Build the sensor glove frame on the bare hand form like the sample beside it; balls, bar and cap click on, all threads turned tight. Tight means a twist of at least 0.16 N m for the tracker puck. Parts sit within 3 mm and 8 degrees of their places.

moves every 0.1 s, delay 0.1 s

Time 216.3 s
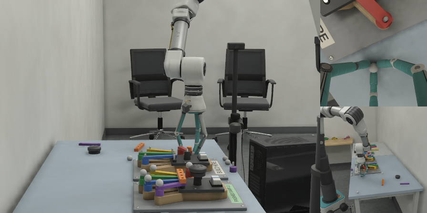C509 R527609681500600500438500578015t500486699i512506699m488507699e531467737

R493443485
R487444475
R479460463
R475479457
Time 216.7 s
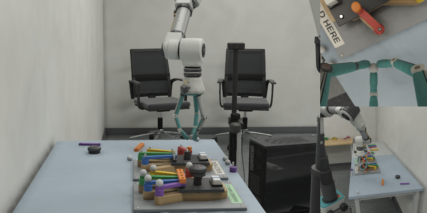C509 R524590676499600500438500578015t500486699i512506699m488507699e535459742

R478495461
R484503470e479512478
R491504483m504496499e487506485
hold
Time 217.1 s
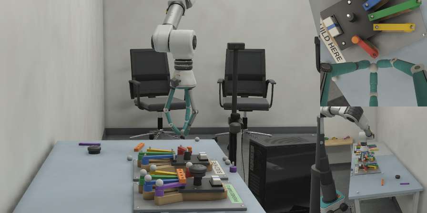C509 R517588664500600500438500578015t500486699i512506699m488507699e530464736

hold
hold
hold
R502505500
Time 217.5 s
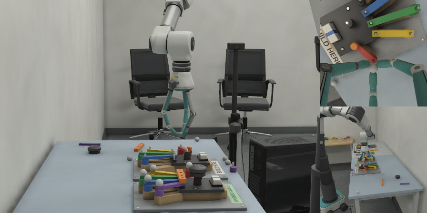C509 R516589663500600500438500578015t500486699i511506699m487506700e528464734

R502511500
R502515500
R501516500i496498499m505498499
R501513499
